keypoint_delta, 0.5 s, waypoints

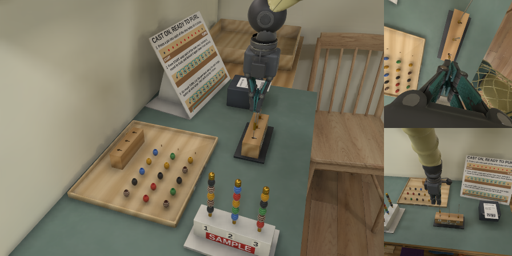R 170 456 780, 0 100 0, 94 0 -33, 1. Base. Camera 1443, 0 57 82, 100 0 0

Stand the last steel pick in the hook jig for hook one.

R500512500503500499495500502
